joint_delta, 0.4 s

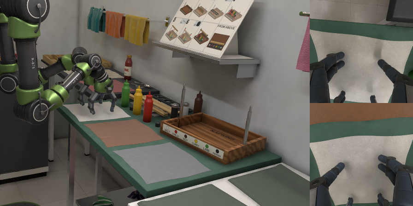R joints -26 -2 124 -17 -85 -157, 452 -71 28, -1 0 -100, -100 1 1, 79, tips 0 -49 145, 12 47 147, -12 47 147. L joints -28 -1 123 -17 -86 -157, 453 63 28, -1 1 -100, 100 -1 -1, 79, tips 0 48 146, 12 -47 147, -12 -47 147. Torso joints 558. Base. Camera -183 -1454 532, 53 80 -28, 84 -53 10

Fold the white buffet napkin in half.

R501497491497508507500t500500500i500500500m500500500 L502498491505508504501t500500500i500499500m500499500 B500500500
